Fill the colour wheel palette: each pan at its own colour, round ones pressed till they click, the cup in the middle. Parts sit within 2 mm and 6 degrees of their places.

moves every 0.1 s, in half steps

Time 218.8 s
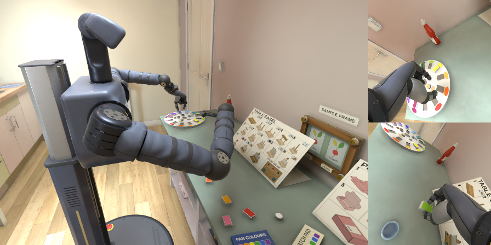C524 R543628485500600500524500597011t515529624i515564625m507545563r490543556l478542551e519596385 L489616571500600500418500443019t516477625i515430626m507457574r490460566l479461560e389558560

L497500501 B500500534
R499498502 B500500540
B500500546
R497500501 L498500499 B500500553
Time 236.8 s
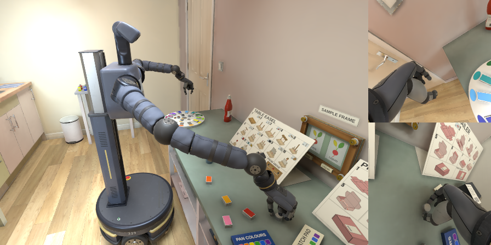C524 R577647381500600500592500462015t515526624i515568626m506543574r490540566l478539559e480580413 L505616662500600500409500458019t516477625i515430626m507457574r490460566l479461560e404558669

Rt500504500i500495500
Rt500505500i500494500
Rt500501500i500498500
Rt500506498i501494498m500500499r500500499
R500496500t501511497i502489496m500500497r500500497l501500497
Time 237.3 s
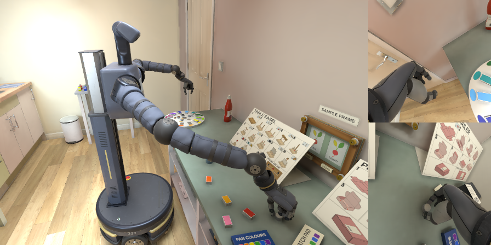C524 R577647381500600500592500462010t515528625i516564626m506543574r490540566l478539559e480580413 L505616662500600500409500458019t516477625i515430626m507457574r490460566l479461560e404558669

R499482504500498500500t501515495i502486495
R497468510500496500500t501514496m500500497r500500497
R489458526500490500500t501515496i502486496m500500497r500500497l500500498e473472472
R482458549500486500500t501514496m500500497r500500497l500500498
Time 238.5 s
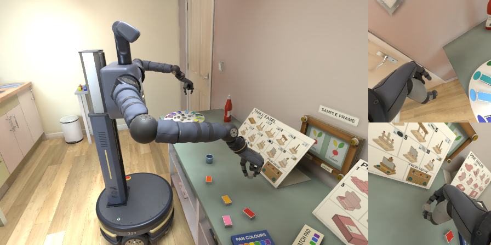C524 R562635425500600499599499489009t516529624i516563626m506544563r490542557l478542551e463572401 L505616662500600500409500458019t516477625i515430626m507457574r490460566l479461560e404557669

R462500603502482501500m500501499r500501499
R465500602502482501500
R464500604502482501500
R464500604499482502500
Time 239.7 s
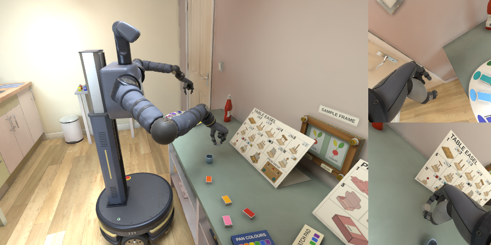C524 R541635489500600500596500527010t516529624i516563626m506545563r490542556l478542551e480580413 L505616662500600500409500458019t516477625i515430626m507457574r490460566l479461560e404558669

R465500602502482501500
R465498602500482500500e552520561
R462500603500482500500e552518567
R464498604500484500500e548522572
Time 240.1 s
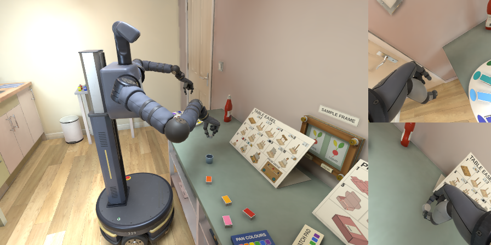C524 R532635514500600500592500540010t516529624i516563626m506545563r490542556l478542551e490585425 L505616662500600500409500458019t516477625i515430626m507457574r490460566l479461560e404558669

R463500602500484500500e544522577
R463500602500482500500e541518581
R465500602500482500500e538516584
R465500602500484500500e534514591
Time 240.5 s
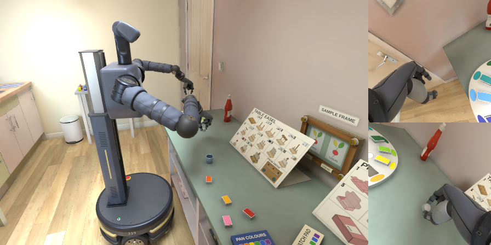C524 R525636536500600500586500552010t516529624i516563626m506545563r490542556l478542551e500589442 L505616662500600500409500458019t516477625i515430626m507457574r490460566l479461560e404558669

R465498602500484500500
R462498603502482501500t502514496i501486495r500501500
R463500602502482501500
R463500602500482500500e512506594
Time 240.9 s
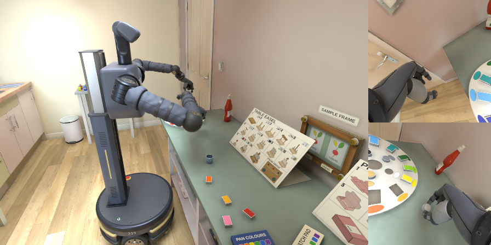C524 R517635559500600500579500562010t516529624i515563625m506545562r490543556l478542551e505592462 L505616662500600500409500458019t516477625i515430626m507457574r490460566l479461560e404558669

R463500602500484500500e509498597
R463500602503484499500
R463504602503482499500
R466508600500482500500
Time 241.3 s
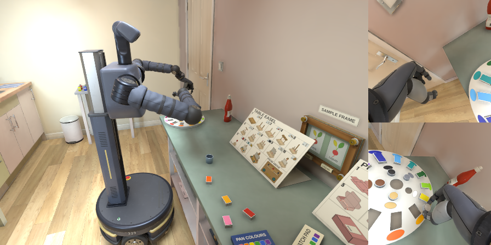C524 R510636581500600500570500572010t516529624i515563625m506545562r490543556l478542551e505593483 L505616662500600500409500458019t516477625i515430626m507457574r490460566l479461560e404558669

R470516587500484500500
R476522568502486501500e485502558
R484522543503490499500
R493516523503494499500
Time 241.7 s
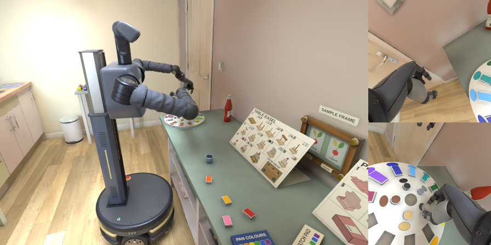C524 R504640596500600500562500578010t516529624i515563625m506545562r490543556l478542551e502593496 L505616662500600500409500458019t516477625i515430626m507457574r490460566l479461560e404558669

R495510509500496500500
R499504502500498500500
hold
hold
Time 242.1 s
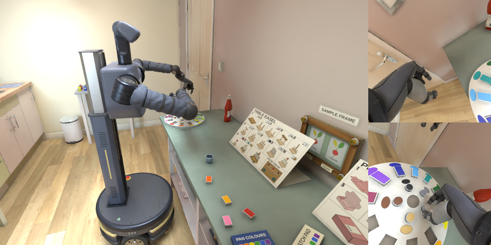C524 R504641598500600500561500579010t516529624i515563625m506545562r490543556l478542551e502594497 L505616662500600500409500458019t516477625i515430626m507457574r490460566l479461560e404558669

R501502498
R503506499
R503510499
R501512498t500514496
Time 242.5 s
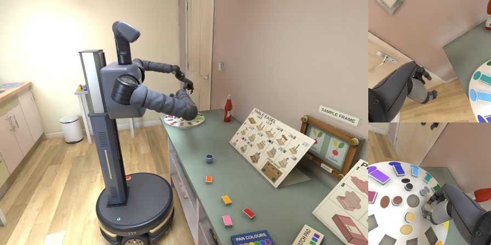C524 R504643597500600500561500579010t516529624i515563625m506545562r490543556l478542551e502594497 L505616662500600500409500458019t516477625i515430626m507457574r490460566l479461560e404558669

hold
R500504500
hold
R498500499
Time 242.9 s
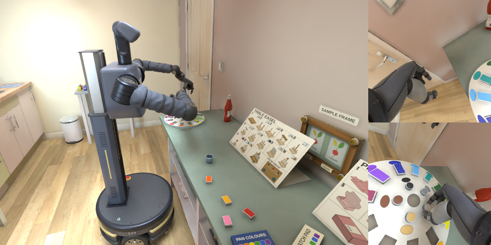C524 R504644597500600500561500579010t516529624i515563625m506545562r490543556l478542551e501595497 L505616662500600500409500458019t516477625i515430626m507457574r490460566l479461560e404558669

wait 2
Rt500511497i502489497
Rt500504499i501496499
Rt500499500i500501500
R500498500t500498500i499502500
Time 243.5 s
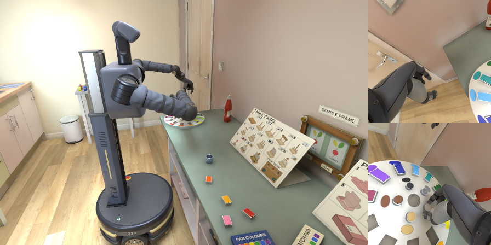C524 R504644597500600500561500579011t516528624i515564625m506545562r490543556l478542551e501595497 L505616662500600500409500458019t516477625i515430626m507457574r490460566l479461560e404558669

R500486500t500497500i499503500
R501474503t500496500i500504500
R512474514t500493500i500508500m500499505r500498503l500498504
R523480526m500499504r500497504l500499503
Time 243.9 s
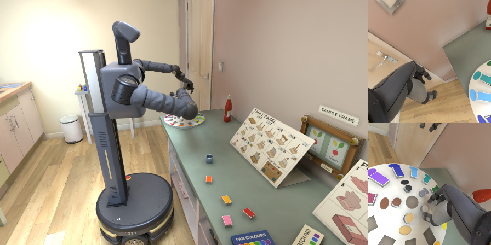C524 R505640599500600500561500579019t515524624i515570626m506545564r490542557l478541552e502593498 L505616662500600500409500458019t516477625i515430626m507457574r490460566l479461560e404558669

R522492528m500498507r500498507l501498506
R517504520m500499507l501499504
R509514511m500500506r500500504l500500503
R503518503m500500502r500500502l500500502
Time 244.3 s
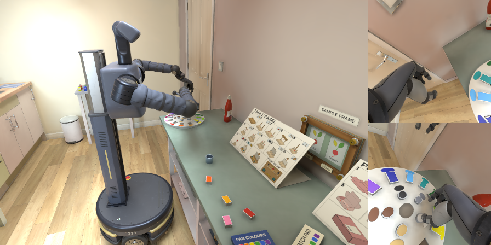C524 R509640603500600500561500579023t515520624i515574626m506543572r490540564l478539558e501592502 L505616662500600500409500458019t516477625i515430626m507457574r490460566l479461560e404558669

R500522500m500500502r500500502
R501524498
R501532498l501500501
R501538496t500500501
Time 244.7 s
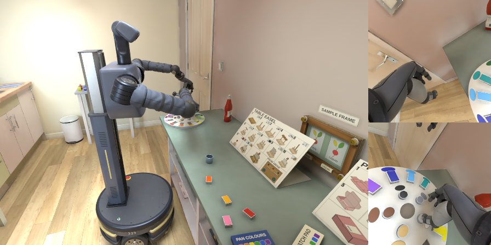C524 R509641604500600501561500580023t514520624i515574626m506543574r490540566l479539559e500593503 L505615662500600500409501458019t516477625i515430626m507457574r490460566l479461560e404557669

R503538497
hold
R504538495t502499502
Rt503500502
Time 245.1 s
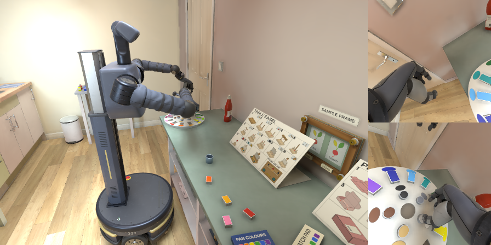C524 R509642604499600500560501580023t513520624i515574626m506543574r490540566l479539560e500593503 L505615662500600500409501458019t516477625i515430626m507457574r490460566l479461560e404557669

R504534495
R504518495t503499501e502504492
R504500495t503499501e507494492
R504482495t503498501
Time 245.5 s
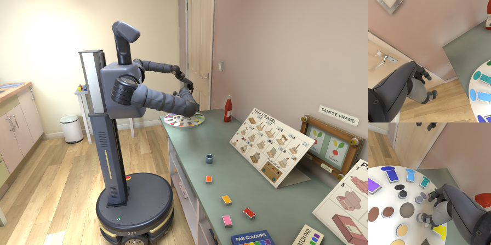C524 R509641603499600499561502580023t516521625i515574626m506543574r490540566l479539560e501592503 L505616662500600500409500458019t516477625i515430626m507457574r490460566l479461560e404558669

R501468490503502497500t502498501
R504470468503504499500t499500500
R511484445501504498500t498500499
R519494420500504500500
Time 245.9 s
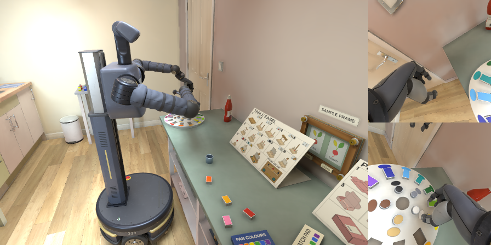C524 R511636595500600500563500578024t516520625i515574626m506543574r490540566l479539560e503591497 L505615662500600500409500458019t516477625i515430626m507457574r490460566l479461560e404558669

R522498400500504500500t499500499e521500404
R523500390500504500500e515498394
R521498389500504500500e508498391
R520500391499504502500e501496393
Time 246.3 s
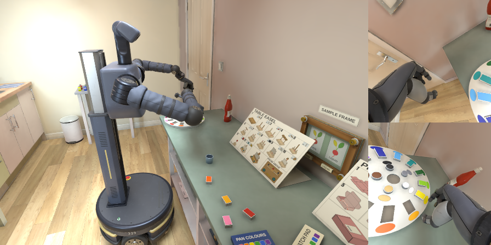C524 R515636571501600501565499576024t515520624i515574626m506543574r490540566l479539560e506591474 L505616662500600500409500458019t516477625i515430626m507457574r490460566l479461560e404557669

R522502392499504502500e495492393
R525500390497504501500
R523500390498504499500
R523500390500506500500
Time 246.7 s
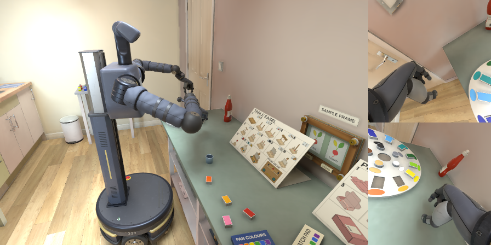C524 R520636548500600500568500574024t515520624i515574626m506543574r490540566l479539560e503589451 L505616662500600500409500458019t516477625i515430626m507457574r490460566l479461560e404558669

R523500390
R522500392499504502500e459474400
R522502392499504502500e453470405
R522500392498504499500e447470409
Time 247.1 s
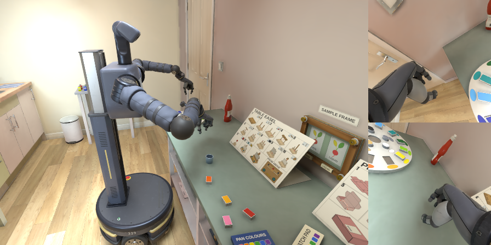C524 R525636524500600500570500571024t515520624i515574626m506543574r490540566l479539560e494585429 L505616662500600500409500458019t516477625i515430626m507457574r490460566l479461560e404558669

R523500390498506499500e443468416
R523500390
R523502390500504500500
R522502392500504500500
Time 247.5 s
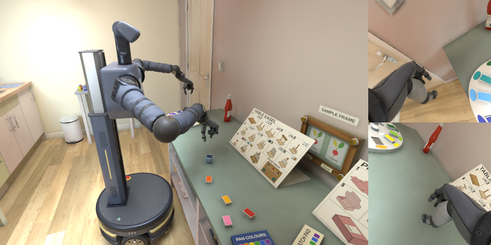C524 R529636500500600500572500569024t515520624i515574626m506543574r490540566l479539560e480578412 L505616662500600500409500458019t516477625i515430626m507457574r490460566l479461560e404558669

R522500392500506500500
R523500390
R523500390499504502500
R522500392499504502500
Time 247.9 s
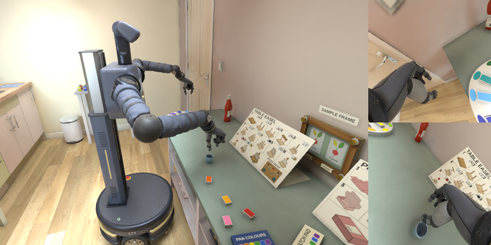C524 R534636477500600500575500566024t515520624i515574626m506543574r490540566l479539560e466572402 L505616662500600500409500458019t516477625i515430626m507457574r490460566l479461560e404558669

R522500392500506500500
R523500390
R523500390500504500500
R525500390500504500500
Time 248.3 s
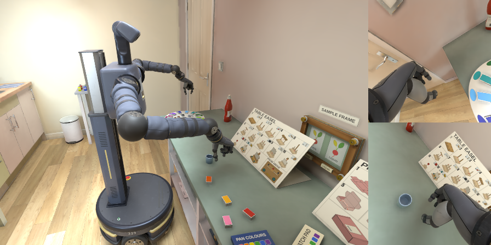C524 R538636456500600501577500564024t515520624i515574626m506543574r490540566l479539560e456568397 L505616662500600500409500458019t516477625i515430626m507457574r490460566l479461560e404558669

R522500392498504499500
R522500392498504499500
R522500392500504500500
R522500392500504500500
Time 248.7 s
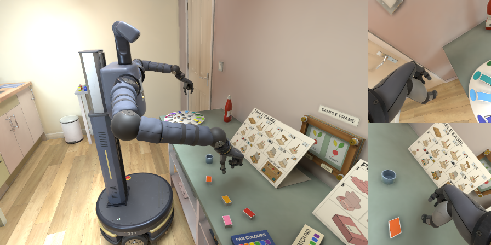C524 R543636430500600501579500561024t515520624i515574626m506543574r490540566l479539560e451566396 L505616662500600500409500458019t516477625i515430626m507457574r490460566l479461560e404558669

R523502390500504500500
R523500390498504499500
R522502392498504499500e522502505
R522506392500504500500
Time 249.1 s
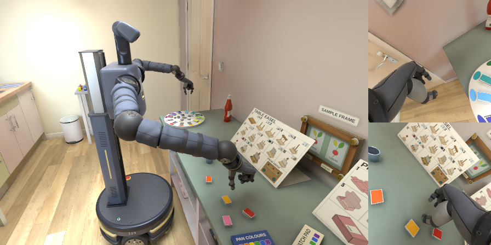C524 R548636406500600500581500559024t515520624i515574626m506543574r490540566l479539560e453567396 L505616662500600500409500458019t516477625i515430626m507457574r490460566l479461560e404558669

R524508394500506500500
R519518407
R515524427498504499500
R510524451498504499500
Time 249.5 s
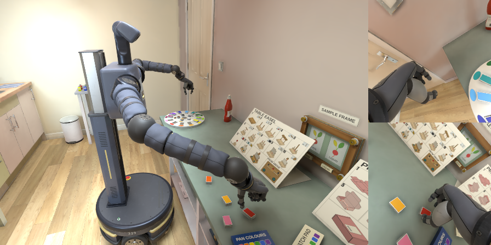C524 R551640388500600501583500556024t515520624i515574626m506543574r490540566l479539560e462571400 L505616662500600500409500458019t516477625i515430626m507457574r490460566l479461560e404558669

R505520470
R506516487
R506512496
hold
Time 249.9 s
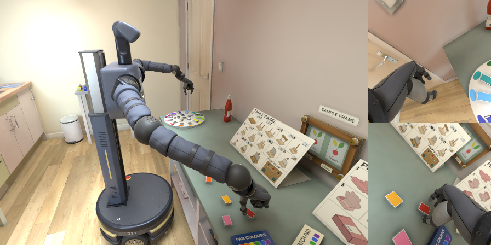C524 R552643385500600501583500556024t515520624i515574626m506543574r490540566l479539560e466574403 L505616662500600500409500458019t516477625i515430626m507457574r490460566l479461560e404558669

R500502500
hold
R500500500
R500502500t500504500i500495500
R499512502500498500500t500505500i500494500
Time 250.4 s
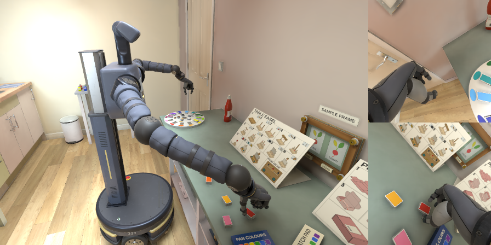C524 R552644385500600500583500556021t515522624i515572626m506543574r490540566l479539560e467574403 L505616662500600500409500458019t516477625i515430626m507457574r490460566l479461560e404558669

R499524502i500494500
R500520500500498500500t500504500i500494500
R500510500t500503500i500494500
Rt500504500i500494500
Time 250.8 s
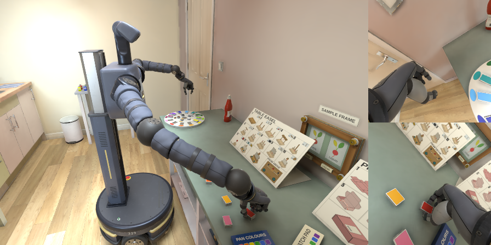C524 R552647385500600500582500557013t515526624i515565626m506543574r490540566l479539560e468576404 L505616662500600500409500458019t516477625i515430626m507457574r490460566l479461560e404558669

Rt500504500i501494500
Rt500502500i501496499
Rt500508498i501491497m500500498r500500498l500500498
Rt501513496i502487495m500500497r500500497
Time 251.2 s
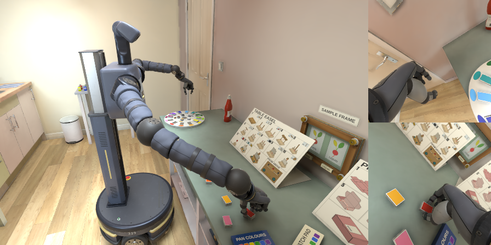C524 R552647386500600500582500557012t515526625i516562626m506543574r490540565l479539559e468576404 L505616662500600500409500458019t516477625i515430626m507457574r490460566l479461560e404558669

R500496500t501515496i502486495m500500497r500500497l500500497
R499482502500496500500t501516496i502486496m500500497r500500497
R495468509500492500500m500500497r500500497l501501498
R489458528500486500500m500500497r500500497l501501498
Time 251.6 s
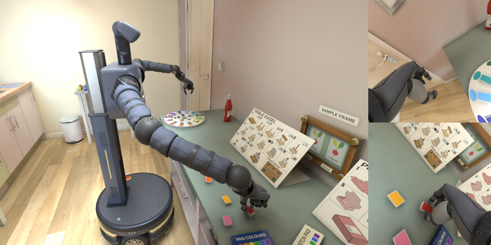C524 R552643387500600500580500560011t515527624i515562626m506544569r490540561l479540555e467575403 L505616662500600500409500458019t516477625i515430626m507457574r490460566l479461560e404558669

R480456548500480500500m500500497r500500497l500501498
R473464571500476500500
R465474590500474500500t502515496m500500497r500501497l500500498
R462486599500474500500
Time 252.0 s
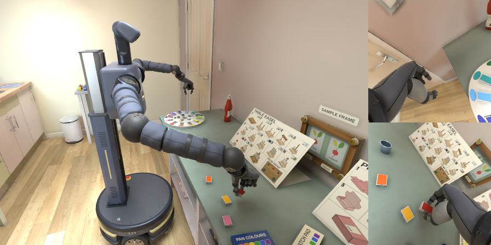C524 R546636403500600499568500573011t515527624i515562626m507544566r490541558l479540553e458569398 L505616662500600500409500458019t516477625i515430626m507457574r490460566l479461560e404558669

R461492601502474501500m500500497l500501498
R461498601502474501500
R461500601502474501500m500501498r499501499l500501499
R461500601502476501500
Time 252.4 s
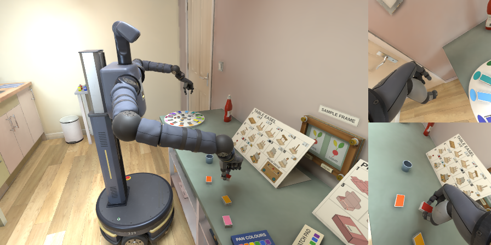C524 R537636425500600500553500585011t515527624i515562626m507544563r490542556l478542551e452567396 L505616662500600500409500458019t516477625i515430626m507457574r490460566l479461560e404558669

R462498599500476500500
R462500599500474500500r500502499e503494499
R462500599502474501500
R462498599502474501500
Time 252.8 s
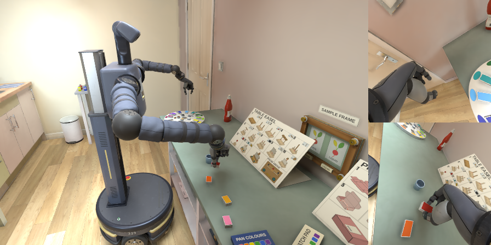C524 R529635446500600500536500593011t515527624i515562626m507545563r490543556l478542551e452566396 L505616662500600500409500458019t516477625i515430626m507457574r490460566l479461560e404558669

R461500601501476503500
R461500601500476500500
R462500599500474500500
R462500599502474501500
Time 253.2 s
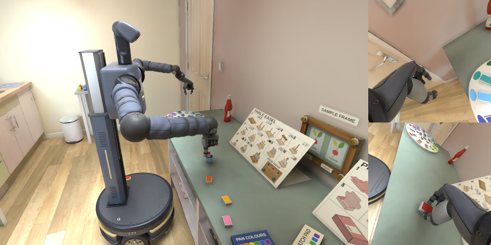C524 R521635468500600500518500598011t515527624i515562626m507545563r490543556l478542551e457569398 L505616662500600500409500458019t516477625i515430626m507457574r490460566l479461560e404558669

R462500599502474501500e544516520
R462500599500474500500e551514525
R462498599500476500500e555516530
R462498599500476500500
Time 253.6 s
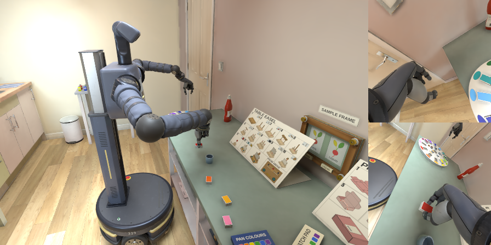C524 R514636487500600500501500600011t515527624i515562626m507545563r490543556l478542551e468572403 L505616662500600500409500458019t516477625i515430626m507457574r490460566l479461560e404558669

R462498599500474500500
R462500599502474501500
R462500599502476501500
R462500599500476500500e567520566
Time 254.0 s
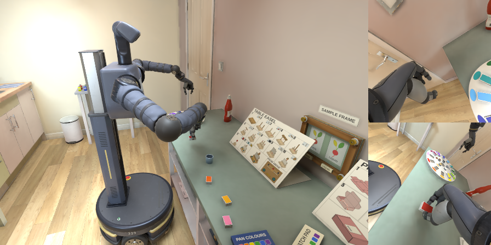C524 R506635508500600500483500598011t515527624i515562626m507545563r490543556l478542551e482578414 L505616662500600500409500458019t516477625i515430626m507457574r490460566l479461560e404558669

R462500599500474500500e568516575
R462500599500474500500e564520582
R462500599500474500500e560520589
R461498601502476501500e555516596
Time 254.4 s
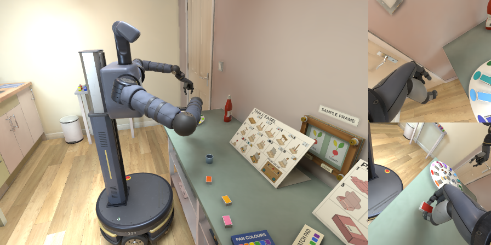C524 R497636533500600499462501592011t515527624i515562626m507545563r490543556l478542551e496582431 L505616662500600500409500458019t516477625i515430626m507457574r490460566l479461560e404558669

R462498599502476501500
R462500599500476500500
R462500599501474498500
R460498598503474499500
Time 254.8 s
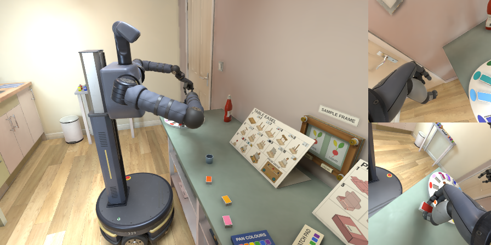C524 R490636552500600499447501585011t515527624i515562626m507545563r490543556l478542551e506585454 L505616662500600500409500458019t516477625i515430626m507457574r490460566l479461560e404558669

R460500598502476501500e518504615
R462504599500476500500
R462506597500474500500
R467516582502476501500
